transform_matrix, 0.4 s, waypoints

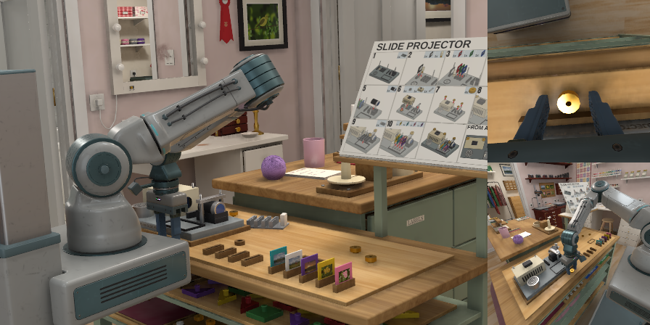R 389 174 24, 0 0 -100, 11 99 0, 46. Base. Camera -792 -1128 505, 74 65 -17, 65 -75 -5
matrix: -0.994 0.112 -0.001 0.389 0.112 0.994 0.002 0.174 0.001 0.002 -1.000 0.024; gripper: 0.046
base: 0.000 0.000 0.000

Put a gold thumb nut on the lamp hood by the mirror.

matrix: -0.994 0.111 -0.002 0.389 0.111 0.994 0.001 0.175 0.002 0.001 -1.000 0.024; gripper: 0.015
